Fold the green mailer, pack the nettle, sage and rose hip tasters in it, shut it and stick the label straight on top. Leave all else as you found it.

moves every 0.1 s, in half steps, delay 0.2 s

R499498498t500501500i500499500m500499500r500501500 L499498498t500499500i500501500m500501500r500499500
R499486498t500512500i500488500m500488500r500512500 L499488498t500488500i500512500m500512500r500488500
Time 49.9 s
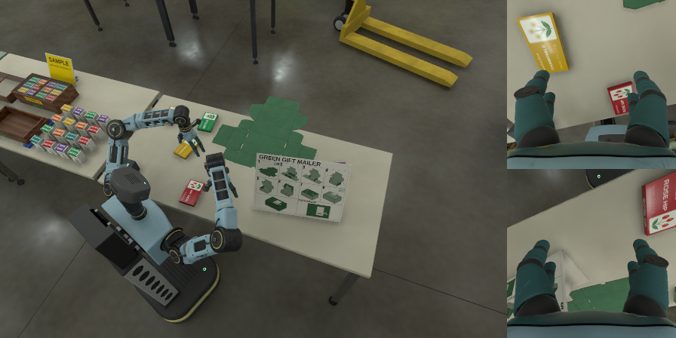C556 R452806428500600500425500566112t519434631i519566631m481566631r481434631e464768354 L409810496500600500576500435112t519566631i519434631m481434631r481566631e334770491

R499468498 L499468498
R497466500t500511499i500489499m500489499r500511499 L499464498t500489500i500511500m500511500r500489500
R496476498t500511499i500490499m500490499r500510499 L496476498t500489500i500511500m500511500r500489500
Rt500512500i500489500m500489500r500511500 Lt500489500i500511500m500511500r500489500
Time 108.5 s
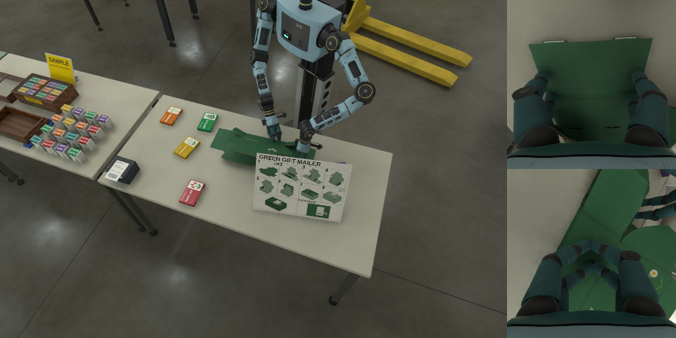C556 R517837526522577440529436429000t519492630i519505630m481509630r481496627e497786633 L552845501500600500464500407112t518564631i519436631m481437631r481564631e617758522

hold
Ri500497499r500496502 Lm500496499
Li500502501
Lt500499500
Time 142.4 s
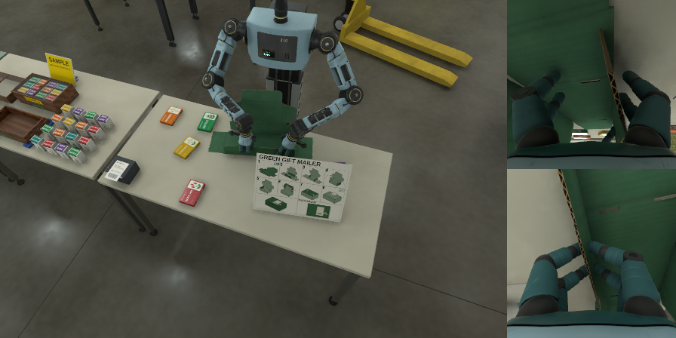C556 R478836507501600500531500595000t518489627i519502624m481508626r481495626e437773571 L530843508466593512468500405085t519550631i519450631m481450631r481548632e613775541

L608486473502500506500r500503499
L605484480502500506500r500504499
L598482503503500508500
L586480537503500510500
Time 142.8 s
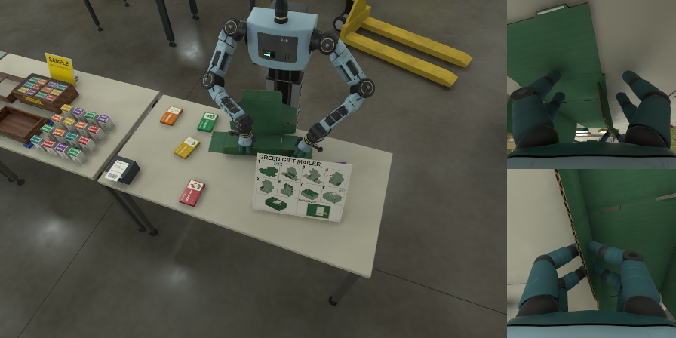C556 R478836507501600500531500595000t519488627i519502624m481508626r481495626e437773571 L547841503462592513468500405085t519550631i519450631m481450631r481549632e622769544

L566480553503500510500
L537486542
hold
hold
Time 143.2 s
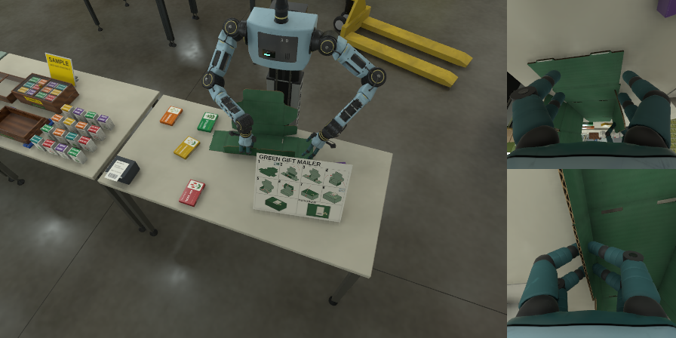C556 R478836507501600500531500595000t519489627i519502624m481507625r481494627e437773571 L562838509457589514468499405085t519550631i519450631m481450631r481550631e634758550

hold
hold
Rt500515493i500487492r500519488
hold
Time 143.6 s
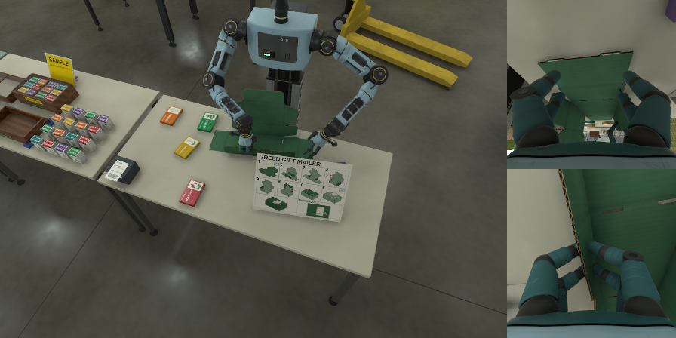C556 R478836507501600500531500595000t518489627i519502624m481507625r481494627e437773571 L563838510457589515468500405085t519550631i519450631m481450631r481550631e635756551

L498500501
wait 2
R499510508501496502500 L494500535500494500500
R499512511501492502500 L491500567500488500500
R497510515500488500500 L491498593501484502500
R498510517500486500500 L489498597501484502500
R496510518500484500500m500480488 L483498596501484502500
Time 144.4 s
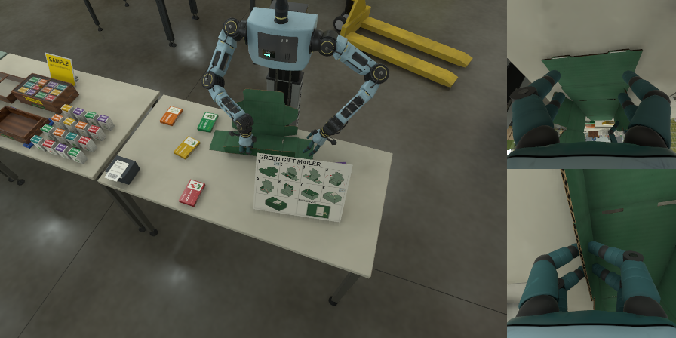C556 R478836507500600500529500596000t518489627i519502624m481506625r481493627e437773571 L562838514456589513471500404085t519551631i519450631m481450631r481550631e637754552

R496510518501484502500 L473498589501486502500
L448498567
Rt500512494i500483490r500522487 L426498539501496502500
L419498506
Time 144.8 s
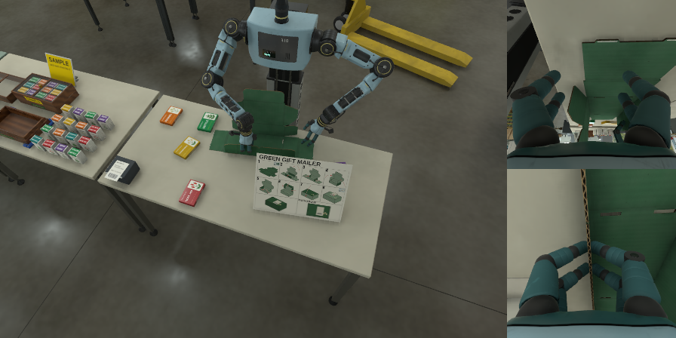C556 R479836509500600499520501598000t519491626i519504625m481505625r481492627e435773572 L560838531455589509481500402085t519551631i519450631m481450631r481550631e641747556

Ri500481489 L426498476500500497500
L444500447499500496500
L463500425498500494500
L473498412497500492500
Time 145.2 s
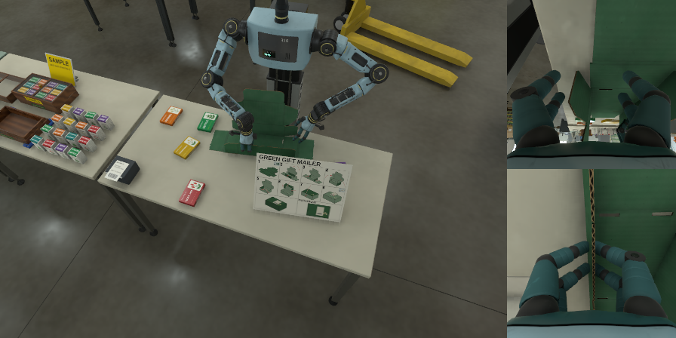C556 R479836510500600499518501598000t519492626i519505626m481505625r481492627e435773572 L547838534454588509482500402085t519551631i519450631m481450631r481550631e637758556

L473500412498500491500
L460508438
L442518471499500496500t500499500i500501500r500499500
R498512504502498499500 L431522505t500495501i500507501m500513503r500493501
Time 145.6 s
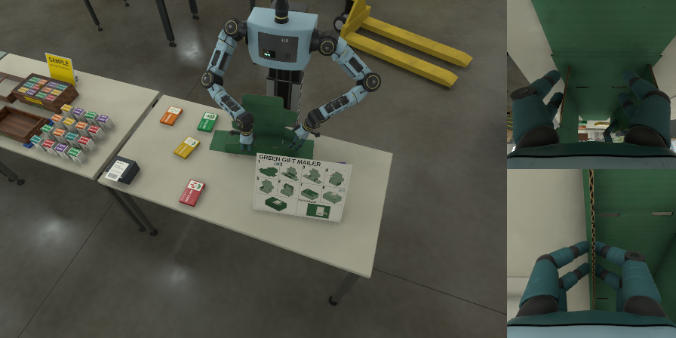C556 R479836510500600499518501598000t519492626i519505626m481505625r481492627e435773572 L541838520458590508482501402085t519551631i519450631m481447631r481550631e629767550

Rt500511495i500480488 L425522524t500490501i500515501m500523504r500487501
Ri500479487 L422518527t500487500i500522500m500531503r500481500
Rt500510495i500479486m500479486 L419512522t500491499i500519500m500528502r500487499
Rm500479486 L413506518t500499500i500510501m500520502r500497500
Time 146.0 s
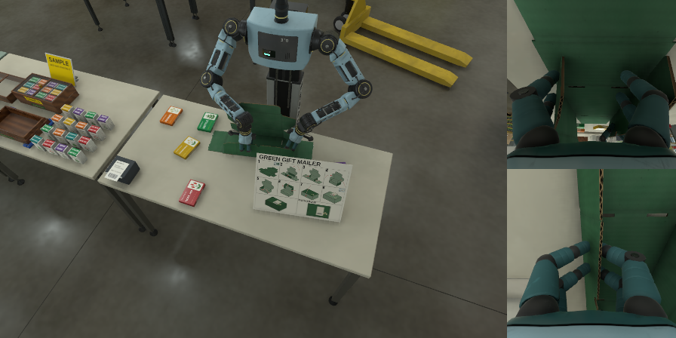C556 R477837510500600499519501598000t519492626i519506627m481506626r481492627e434773573 L532841519460591510480502402079t519546632i519451631m481440629r481545632e620774547

Rr500522486 L409506517t500507501i500501501m500512502r500510500
R501498504500500500500 L512498499500500500500t500502500i500504500m500516501r500508499
Lm500517501r500507499
Li500507500m500521502r500504499
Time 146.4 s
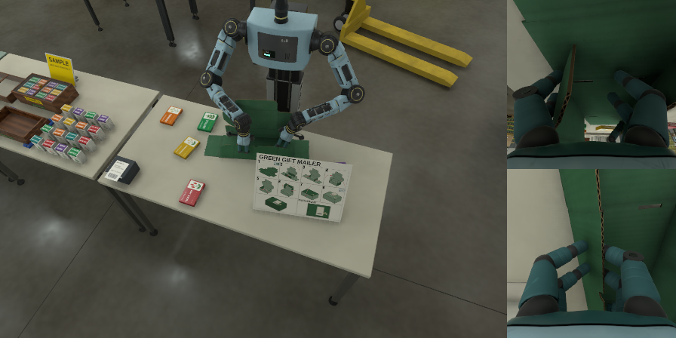C556 R475837509498600498519502598000t519487627i519503626m481506627r481491627e434773573 L519843523460591509478500402071t519540631i519453631m481442630r481536632e612779547

Ri500478484r500524486 Li500503500m500518500r500501500
R499504506i500477484 Lm500517500
Lt500500501m500518499
Lt500501501i500499500m500518499
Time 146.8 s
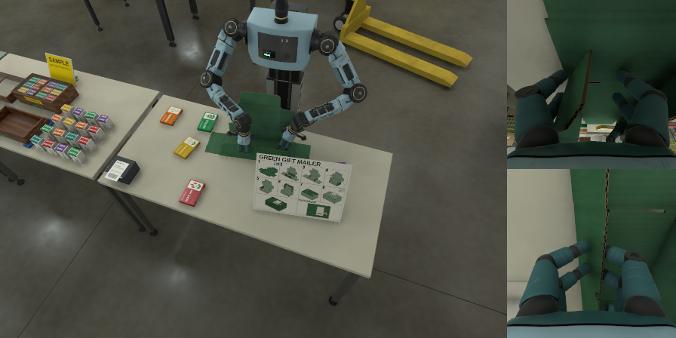C556 R475837508498600498520502598000t519491626i519506627m481506627r481491627e434773573 L525842521460591510478501402065t519541631i519459631m481452631r481541631e615777547

R498504501t499510496 Lm500519499r500501500
R496502495504498499500i500476483r500523486 Lm500519499
R497502490506500498500r500524486 Lt500499500m500520499
R496502485t500510495 Lt500497500i500504500m500514500r500495500
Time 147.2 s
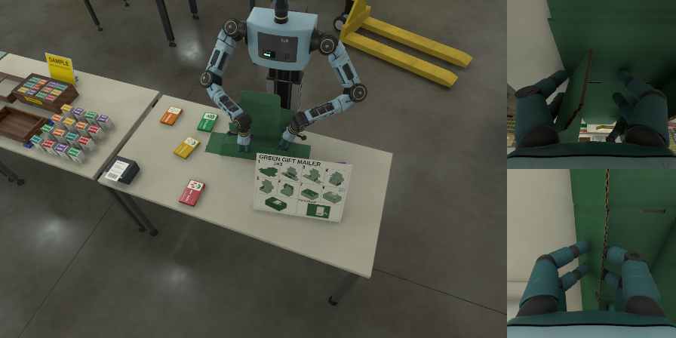C556 R475837508499600498520502598000t519491626i519506627m481506627r481491627e434773573 L525842521460591509478501402067t519542631i519459631m481454631r481541631e615777547

R496504485503500498500m500480487 L515500493t500497500m500509500r500496500
R496508485i500477484 L542498486t500499500i500501500m500505500r500499500
R495512486 L567496476t500505500i500493500m500498500r500507500
R496518488502498499500 L578492470500496497500t500502500i500496500m500501500r500504500
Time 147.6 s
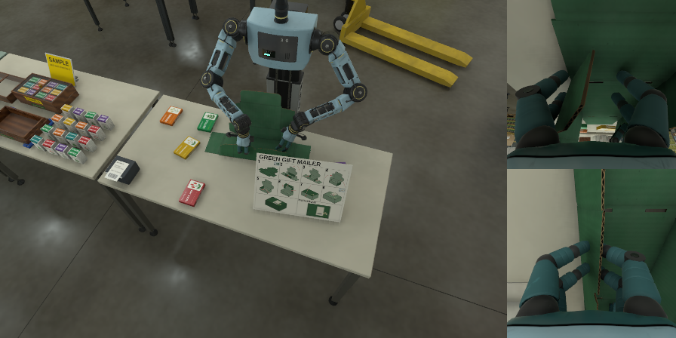C556 R475836506499600500521500598000t519491626i519505626m481505626r481491627e436772571 L526842521460591510478501402064t519542631i519461631m481456631r481539631e616777547

R496520491 L580492466499498496500t500507500i500491500m500493500r500509500
Rt499510495i500480487m500482488 L576490464498498494500t500501500i500497500m500498500r500503500
L574492461498500491500t500505500i500493500m500494500r500507500
L574492461499500488500
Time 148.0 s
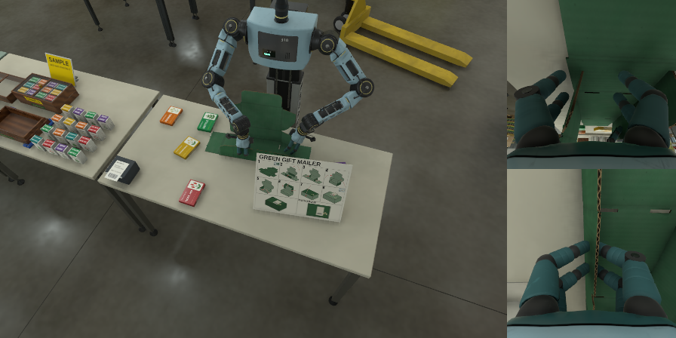C556 R474836504500600500521500598000t519492626i519505626m481504626r481491626e437771569 L538841516461592509480501402073t519545631i519456631m481456631r481544631e623770547

L558494468499500488500
L534496482
hold
hold
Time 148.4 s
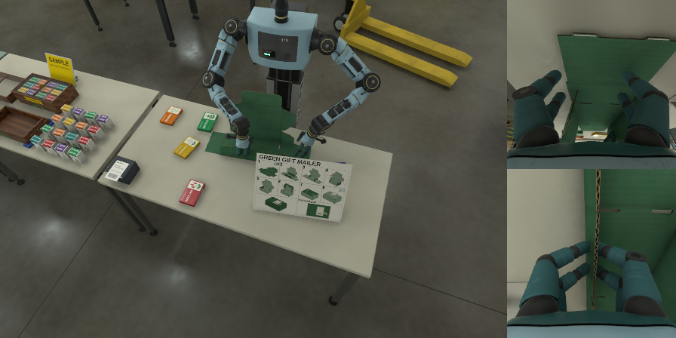C556 R474836503500600500521500598000t519492626i519505625m481505625r481491626e437771569 L551840510466594507480500402083t519550631i519450632m481451631r481550631e629764547

L499500498500500500500
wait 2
R497520500 L492504476498500494500
R498520497 L482512441496502485500
R497520492 L475518411496504478500
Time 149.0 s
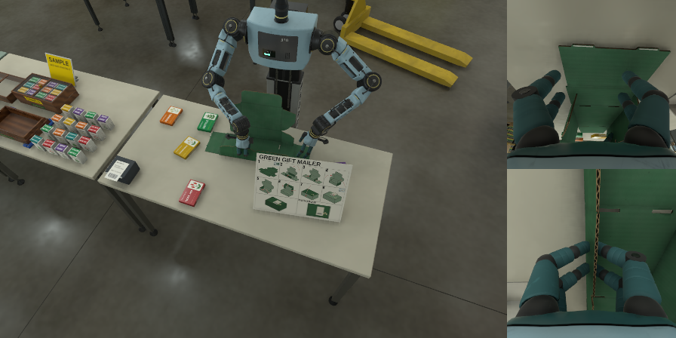C556 R474836503500600500521500598000t519492626i519505625m481505625r481491626e437771569 L553839509467594507480500402084t519550631i519450632m481450631r481550631e629763547

R496522491 L471520396495504474500
L456516420495504476500
L436508466
L423502511
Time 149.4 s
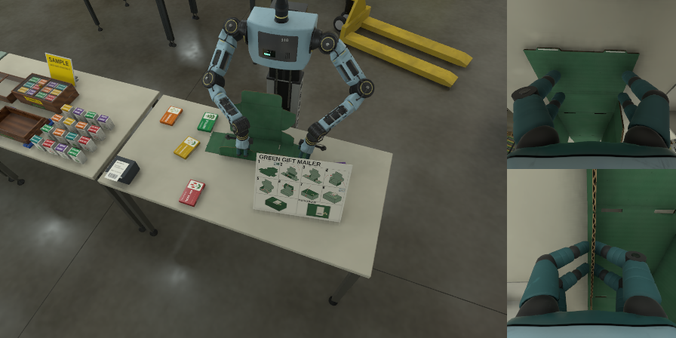C556 R474836502500600500521500598000t519492626i519505625m481504625r481491626e438771568 L550842496477597506478501402084t519550631i519450632m481450631r481550631e618769540

L424498538498500501500
L447498559501500504500
L476498577502500509500
L480498579503500513500
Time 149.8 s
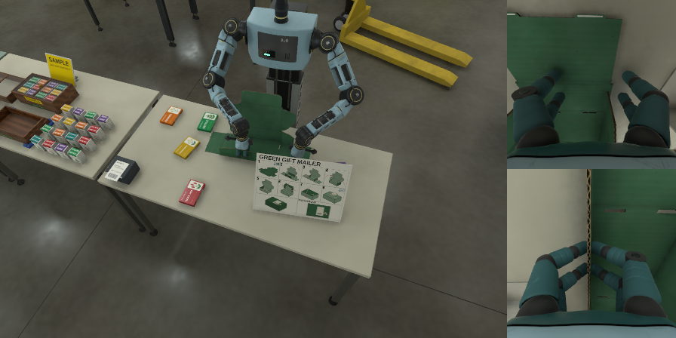C556 R474836501500600500521500598000t519492626i519505625m481504624r481491627e438770568 L538843494483599505477501403084t519550631i519450632m481450631r481550631e608773536

L463500566504500515500
Rt500511495i500482490m500483490r500523487 L437500546504500515500
L416500529505500514500r500498500
L406498519504500512500
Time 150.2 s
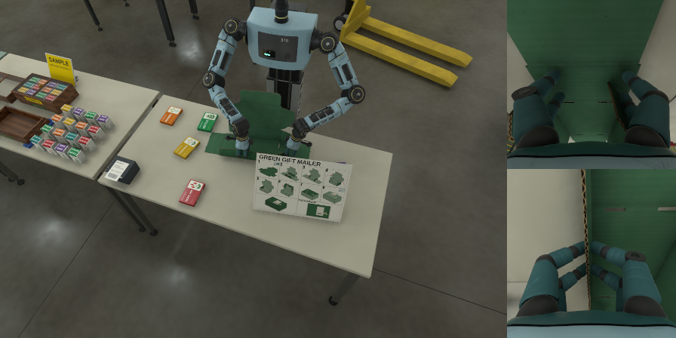C556 R474836501500600500521500598000t519491626i519504624m481504624r481491626e438770568 L533843507477597505477500403084t519550631i519450632m481450631r481552631e611775540

L403498514503500510500
L423498511502502509500
L456500506
L508500497
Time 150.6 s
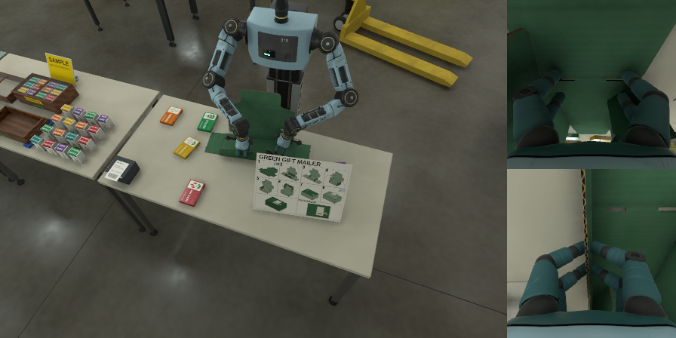C556 R474836501500600500521500598000t519491626i519504624m481504624r481491626e438770568 L518843512470595508478501403084t519550631i519450632m481450631r481549631e602779540

L557500489501500504500r500502500
L591498481
L606498477500500507500e584472524
L609496477502500506500r500502499
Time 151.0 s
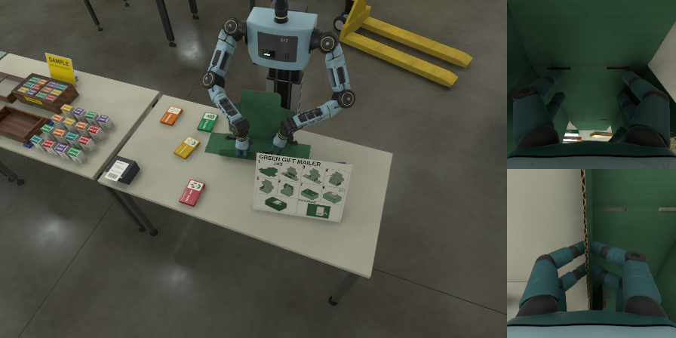C556 R474836501500600500521500598000t519491626i519504624m481504624r481491626e438770568 L516843512467594509477501403084t519550631i519450632m481450631r481549631e602780540

L609492477502500506500
L606486484502500506500r500500499
L605482493502500506500r500500501
L595480518502500509500r500500501
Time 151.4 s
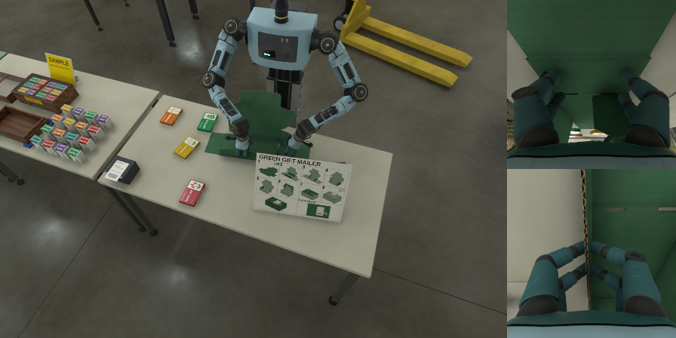C556 R474836501500600500521500598000t519491626i519504624m481504624r481491626e438770568 L535842508463593509477500403084t519550631i519450632m481450631r481551631e617774544

L579478550503500510500
L554482557504500509500
L526490541
L507496515
